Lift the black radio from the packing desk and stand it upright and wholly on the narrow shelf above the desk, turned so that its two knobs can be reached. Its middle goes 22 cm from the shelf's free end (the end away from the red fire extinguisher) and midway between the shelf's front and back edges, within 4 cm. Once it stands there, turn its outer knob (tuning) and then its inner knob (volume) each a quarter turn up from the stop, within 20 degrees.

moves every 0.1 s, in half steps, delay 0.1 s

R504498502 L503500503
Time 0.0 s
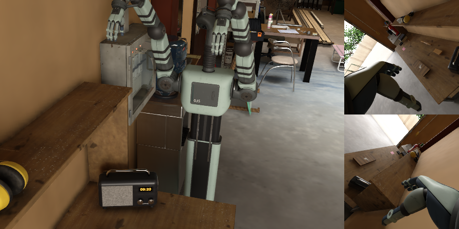C527 R450598619500600500477500403080t513490603i518589604m503590605r489590602e489604680 L550598585500600500522500598081t513510603i518411604m503411605r489410602e590610642

R509504498502500499500t500503501i500497501m500496500r500496500
R516510488505502496500t500507501i500493501m500493500r500493500
R532524473511506491500t500510501i500490501m500490500r500490500 L505500503
R549540453517508483500t500511500i500490500m500489500r500490500
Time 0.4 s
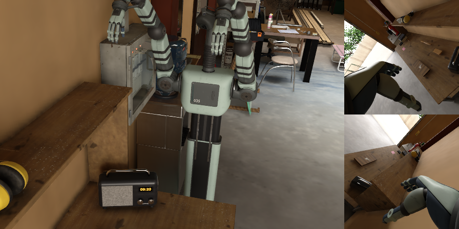C527 R453601616503600503475504403073t513496605i518581606m503583605r490583602e490604677 L550598586500600500522500598081t513510603i518411604m503411605r489410602e590610642

R568556439524512479500t500511500i500490500m500489500r500489500
R582566430527514477500t500505500i500498500m500498500r500494500
R590572430530516477500t501522498i500488499m500493499r500495500
R596576436531518478500t500503500i500498500m500498500r500499500
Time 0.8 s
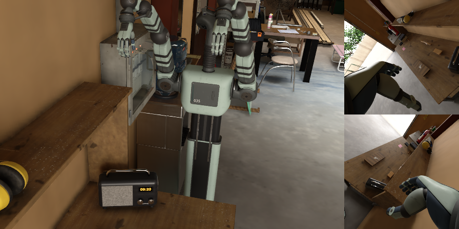C527 R469614602520596521469527409051t513509605i518572606m503574605r490573602e495608665 L550598585500600500522500598081t513510603i518411604m503411605r489410602e590610642

R599574447531518481500t500506500i500497500m500497500r500498500
R604572453531520484500t500493500i500502500e535528446
R609570459532520485500t500495500m500499500e533524459
R611568463531522487500e528522465
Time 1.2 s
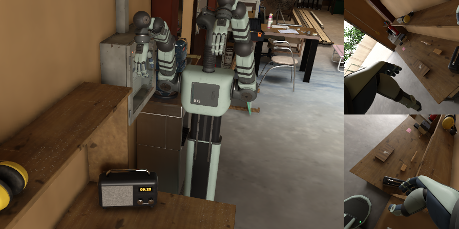C527 R491629591536585538462551423048t513510604i518570605m503571605r490571602e503613654 L550598586500600500522500598081t513510603i518411604m503411605r489410602e590610642

R612564467528524487500e525524468
R614560468528528487500e521528463
R610554469527536485500e517536459
R603548467527542482500e512544456
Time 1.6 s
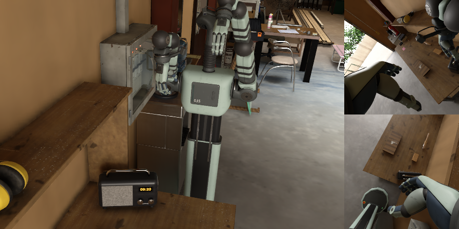C527 R515642584552572546454569444049t513508604i518570605m503571605r490571602e508618648 L551598586500600500522500598081t513510603i518411604m503411605r489410602e590610642

R588542467526550481500e505546454
R568536465526554478500e495546454
R547532465527558477500e488548458
R528530465529558478500e479548460
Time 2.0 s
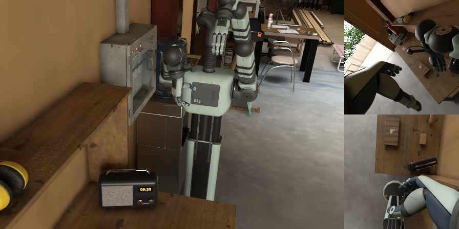C527 R531650576577554534451584477049t513508604i518570605m503571605r490571602e508627639 L551598585500600500522500598081t513510603i518411604m503411605r489410602e590610642

R514532467530558480500e477544464
R505536466533558480500e475546468
R501540465535556483500e474548470
R500546463538556486500e478552471
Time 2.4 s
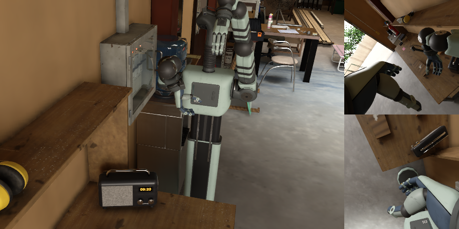C527 R534656567593536509463591516049t513508604i518570605m503571605r490571602e503636633 L550598585500600500522500598081t513510603i518411604m503411605r489410602e590610642

R497556463538556491500e481548474
R494564463537556494500e483548477
R490574464535556501500e490548479
R483584465533558508500e501548480
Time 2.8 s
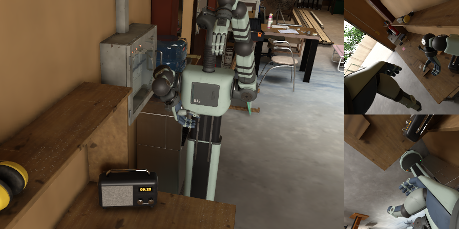C527 R532670557592534481480583552049t513508604i518570605m503571605r490571602e499645628 L550598585500600500522500598081t513510603i518411604m503411605r489410602e590609642

R470592468529558515500e507542484
R455596473524554522500
R440598483519550531500
R425594493516548537500
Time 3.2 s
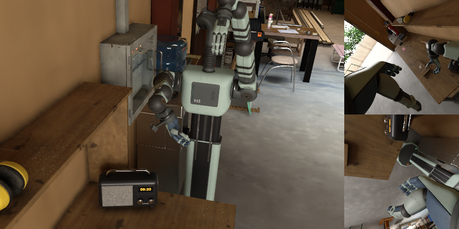C527 R523690549573552455494570571049t513508604i518570605m503571605r490571602e500652626 L551598585500600500522500598081t513510603i518411604m503411605r489410602e590609642

R412584505514544541500 L501500504
R401576514512538542500
R396564523509534545500
R393554532509530545500
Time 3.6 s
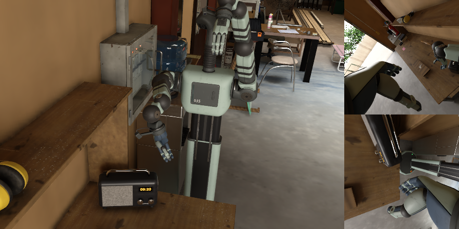C527 R501708550539573444496562578049t513508604i518570605m503571605r490571602e497652626 L550598585500600500522500598081t513510603i518411604m503411605r489410602e590609642

R389540540509528545500
R386532548511526546500
R391522549509522545500
R403518547510520539500
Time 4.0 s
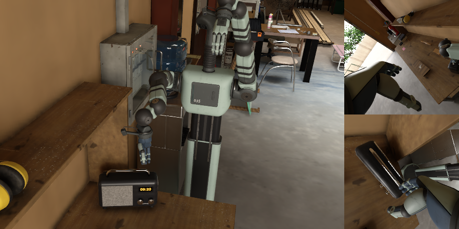C527 R477715558503584445492555583049t513508604i518570605m503571605r490571602e494649627 L550598585500600500522500598081t513510603i518411604m503411605r489410602e590609642

R426512537508516530500
R451510526504510520500
R476504515502506511500
hold
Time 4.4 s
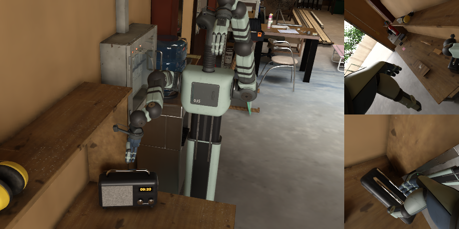C527 R464717563485585449490550586049t513508604i518570605m503571605r490571602e493649627 L550598585500600500522500598081t513510603i518411604m503411605r489410602e590609642

hold
hold
hold
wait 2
R504498507
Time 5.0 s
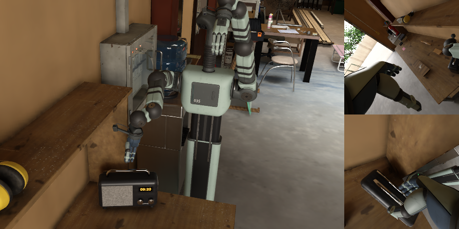C527 R464717563484585449490550586049t513508604i518570605m503571605r490571602e493649627 L550598585500600500522500598081t513510603i518411604m503411605r489410602e590609642

hold
hold
hold
R503508503t500504500i500496500m500497500r500497500
R507518502t500505500i500495500m500495500r500495500
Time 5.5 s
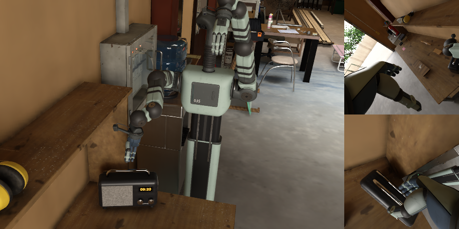C527 R464717564484585449490550586049t513508604i518570605m503571605r490571602e493649628 L550598586500600500522500598081t513510603i518411604m503411605r489410602e590609642

R508534501500502500500t500505500i500495500m500495500r500495500
R510544499500504500500t500504500i500495500m500495500r500495500
R507550499t500504500i500495500m500495500r500495500
R506544500t500504500i500495500m500495500r500495500
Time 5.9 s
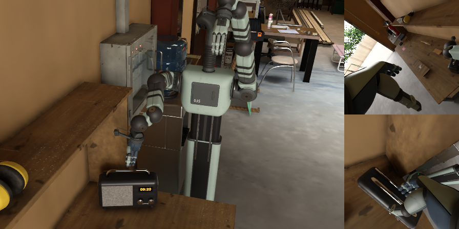C527 R466725563484585449492550586037t513514605i518564605m503565605r490565602e493655626 L550598585500600500522500598081t513510603i518411604m503411605r489410602e590609642

R503534503t500504500i500495500m500495500r500495500
R502520506t500504500i500495500m500495500r500495500
R502508506t500504500i500495500m500495500r500495500
Rt500504500i500495500m500495500r500495500
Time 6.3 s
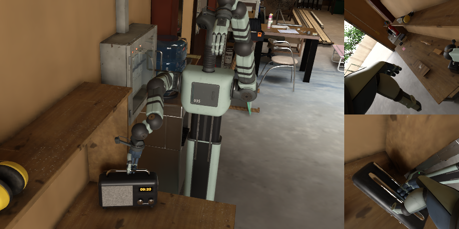C527 R466731563484585449492550586027t513518605i518557605m503558605r490559602e492657625 L550598585500600500522500598081t513510603i518411604m503411605r489410602e590609642

Rt500504500i500495500m500495500r500495500
Rt500505500i500495500m500495500r500495500
Rt499505500i500495500m500495500r500495500
Rt499505500i500495500m500495500r500495500
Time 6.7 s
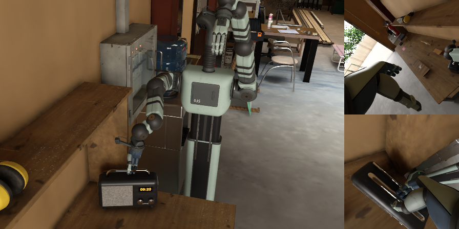C527 R466732563484585449492550586016t513523605i518551605m504552605r490552602e492657625 L550598585500600500522500598081t513510603i518411604m503411605r489410602e590609642

Rt500505500i500495500m500495500r500495500
R501496504t500501500i500494500m500495500r500494500
Ri500494500m500495500r500494500
Rm500495500
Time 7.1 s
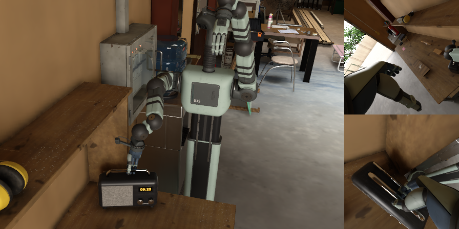C527 R466731563484585449492550586007t512526605i518545606m504546605r490546603e492657625 L550598585500600500522500598081t513510603i518411604m503411605r489410602e590609642

Rt501514496i499494497m500498498r500495500
Rt504530487i499485492m500495496
R503494503500498500500t506542475i498478486m501491494
R505488503500496500500t507539474i499475484m501491494
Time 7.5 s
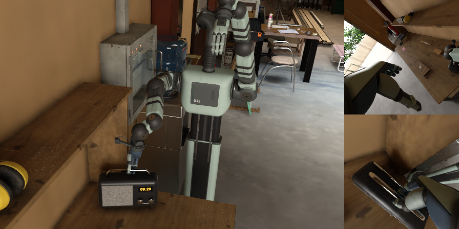C527 R466731563484585449492550586000t513533603i516543605m504541603r489541603e492657625 L550598585500600500522500598081t513510603i518411604m503411605r489410602e590609642

R508480503500490500500t506534477i499473483m500491495r502492495
R513472502498482501500t505532478i498471482r502491495
R521468500497468500500i497470482
R528470499497458500500t505533478r501495497
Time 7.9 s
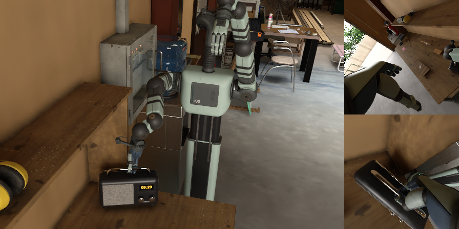C527 R468729562489585448483550585000t513536602i518544605m504539602r490539601e492653626 L550598585500600500522500598081t513510603i518411604m503411605r489410602e590609643

R530472498500450500500
R532478494500444500500
R533486493500440500500i497470481r500497498
R533492493499440498500
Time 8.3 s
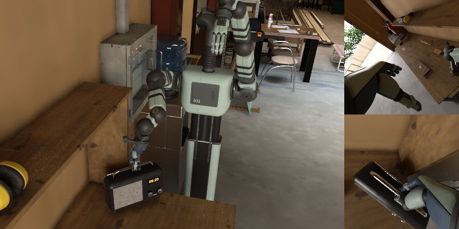C527 R474726560509585448453550573000t513536602i518544605m504539602r491539601e492646629 L550598585500600500522500598081t513510603i518411604m503411605r489410602e590609642

R533492493499442498500
R535490491500440500500
R535490491498440501500
R535490491498440501500
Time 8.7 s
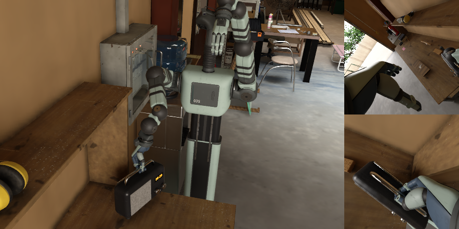C527 R482726557530585457427550546000t513536602i518544605m504539602r490539601e492643630 L550598585500600500522500598081t513510603i518411604m503411605r489410602e590609642

R532490491499442498500
R533492490499442498500
R533492490500442500500
R533492490500440500500
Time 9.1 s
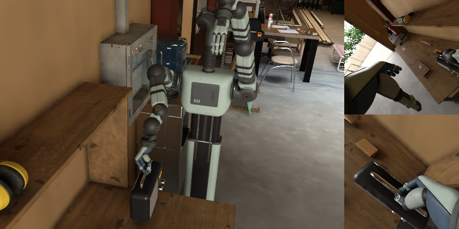C527 R489726555546585473414550511000t513536602i518544605m504539602r490539601e493642631 L550598585500600500522500598081t513510603i518411604m503411605r489410602e590609642

R535492488500440500500
R535492488500440500500t505533479i497469480
R535492488499440498500
R535490488497442500500
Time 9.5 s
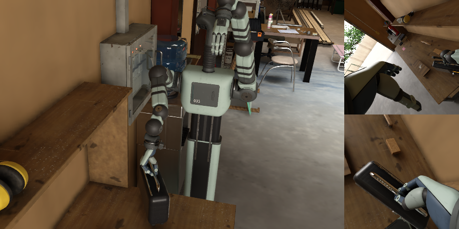C527 R497726552553585496417550474000t513536602i518544605m504539602r490539601e495644629 L550598585500600500522500598081t513510603i518411604m503411605r489410602e590609642

R535492488498442501500
R535494488500442500500
R532500488500442500500
R531506490499446498500
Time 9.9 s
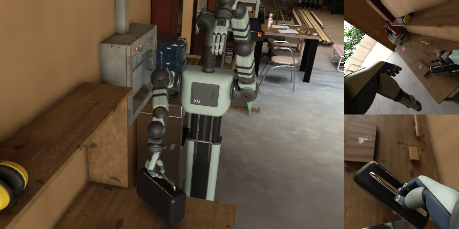C527 R504726549550585518436550442000t513536602i518544605m504539602r490539601e498649627 L550598585500600500522500598081t513510603i518411604m503411605r489410602e590609642

R526514493499458498500
R520516496498470501500
R511514501498482501500
R503508503
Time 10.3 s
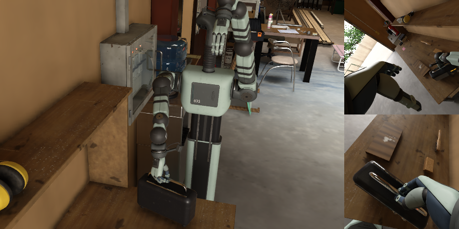C527 R509731547543585531455550426000t513536602i518544605m504539602r490539601e499656624 L550598585500600500522500598081t513510603i518411604m503411605r489410602e590609643

R500502506
R502502506
hold
hold
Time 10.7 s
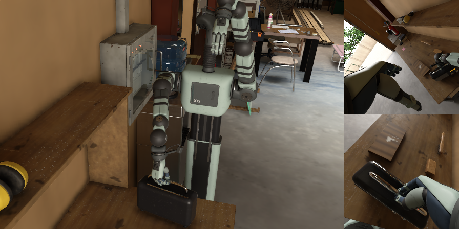C527 R508732547543585531456550425000t513536602i518543605m504538602r490539601e499658624 L550597586500600500522500598081t513510603i518411604m503411605r489410602e590609642

hold
Rt505532479r500498499
R501492504500500500500
R501492504
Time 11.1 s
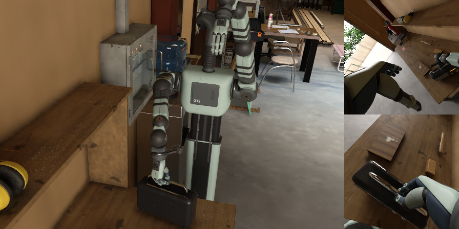C527 R508732547543585531456550426000t513536602i518543605m504538602r490539601e499658624 L550598585500600500522500598081t513510603i518411604m503411605r489410602e590609642

hold
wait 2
R501492504
hold
hold
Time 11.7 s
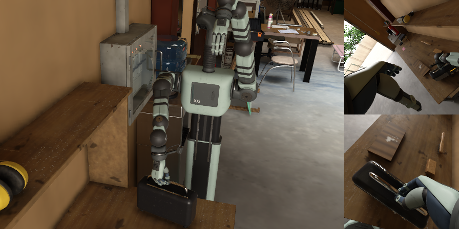C527 R508732547543585531456550426000t513536602i518543605m504538602r490539601e499658624 L550598585500600500522500598081t513510603i518411604m503411605r489410602e590609642

Ri497470479m501493495
hold
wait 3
R502498506t504527483i498475484m501494496
R504500507t501512494i499489495m500498498r500499500
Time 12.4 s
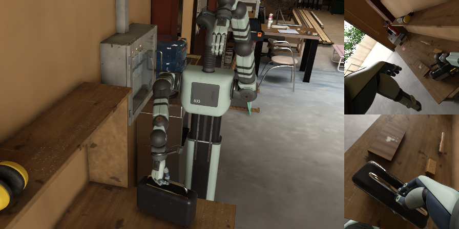C527 R508732547543585531456550426000t512536602i518543605m503538601r490539601e499658624 L550598585500600500522500598081t513510603i518411604m503411605r489410602e590609642

R505504509t500499499i500501500m499501500r500501500
Rt500499500i500502501
Rt500499500i500501500m500501500r500501500
Rt500498500m500501500r500502500
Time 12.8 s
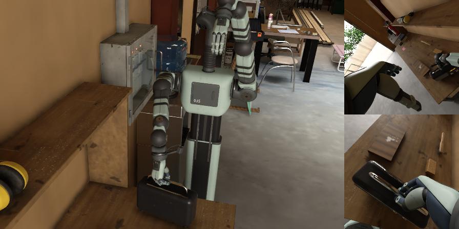C527 R509732548543585531456550425000t513535602i518546606m503539601r490540601e499658624 L550598586500600500522500598081t513510603i518411604m503411605r489410602e590609642

Rt499497500i500501499m500503500r500503500
Rt499493501i500506499m499508501r500505500
Rt500489502i500511499m499513502r499513501
Rt500487502i499513500m499513503r499515501
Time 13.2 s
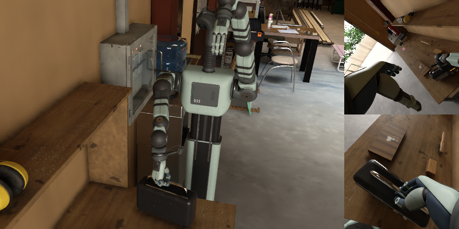C527 R509733548543585531456550426004t512530602i518549605m502544602r490544601e499658624 L550598585500600500522500598081t513510603i518411604m503411605r489410602e590609642

Ri500509501m501512503
Rt500495501i500504501m502508502r500507501
Rm501505501r501505501
Rm501505501
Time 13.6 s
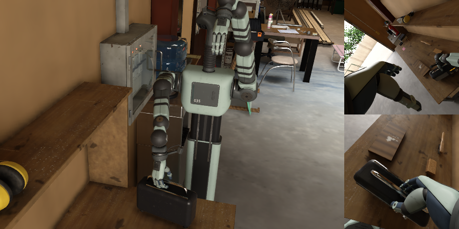C527 R509732548543585531456550426026t512519604i518559605m503556605r489557602e499658624 L551598586500600500522500598081t513510603i518411604m503411605r489410602e590609642

Rr501504501
Rm501505501r500504501
hold
R501502502496500501500m500505501r500504500
R501500502490498503500r500505500
R500498500480498507500
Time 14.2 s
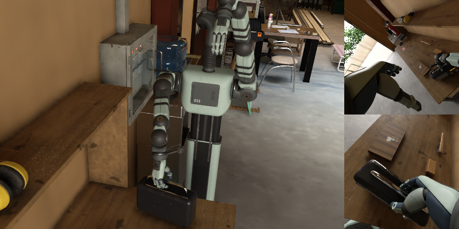C527 R509732547542586529455548425028t512519605i518560605m504559605r490559602e499656625 L550598586500600500522500598081t513510603i518411604m503411605r489410602e590610642

R500496500468500509500m500504501r499504501
R500496500458502512500r499503501
R500494503451504513500m499501501r499502501
R501494504448506513500m500498500
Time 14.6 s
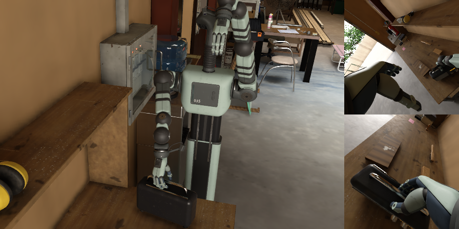C527 R508732546535593507452525416030t512519605i518560605m504563606r489563603e500644629 L550598585500600500522500598081t513510603i518411604m503411605r489410602e590609642

R500494506447508512500m500497500r500498500
R500496506447506512500m500497499r500497499
R500498506447506512500
R501500504447504512500
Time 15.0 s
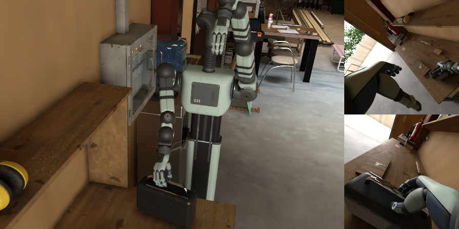C527 R508731546527592470448488415028t512519605i518560605m503560605r489561602e503640630 L550598586500600500522500598081t513510603i518411604m503411605r489410602e590609642

R501500504444504511500
R500500506444502511500e500548479
R500500506445500510500e482560476
R498502504445498510500
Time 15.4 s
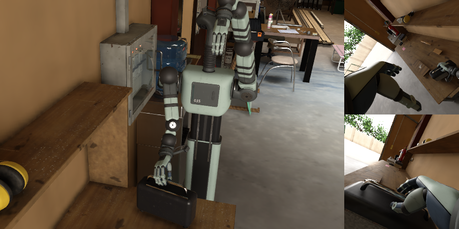C527 R508731546519575437449453428028t512519605i518560605m503560605r489561602e504648627 L551598585500600500522500598081t513510603i518411604m503411605r489410602e590610642

R497502503444498511500
R498504504448496510500
R500502506455496509500
R500500503467498507500
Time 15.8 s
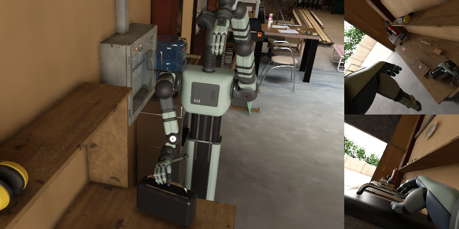C527 R507731545517549414455426450028t513519605i518560605m503560605r489561602e501664623 L550598585500600500522500598081t513510603i518411604m503411605r489410602e590610642

R500500503478498505500
R500500503489498502500
hold
hold
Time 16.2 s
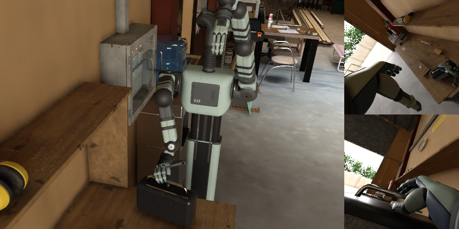C527 R507731545517537409458419460027t513520604i518560605m503560605r489561602e501669622 L550598586500600500522500598081t513510603i518411604m503411605r489410602e590610642

Rt499498500
hold
R501498502t499502500i500497500m500497500r500498500
R501496502t500504500i500494500m500495500r500496500
R503492503r500496500
Rt500504500i500494500m500495500r500496500
R503492503t500504500i500494500m500495500r500496500
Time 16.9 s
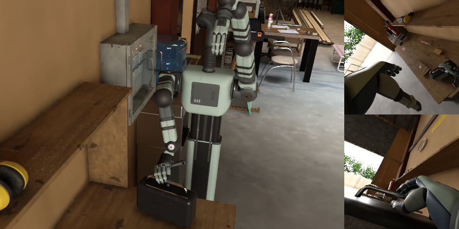C527 R507730545517537409458419459018t513523604i518554606m503555605r489557602e501668622 L550598585500600500522500598081t513510603i518411604m503411605r489410602e590610642

Rt500504500i500494500m500495500r500496500
Rt500504500i500494500m500495500r500496500
Rt500504500i500494500m500495500r500496500
R500498503t500499500i500499499m500495500r500496500
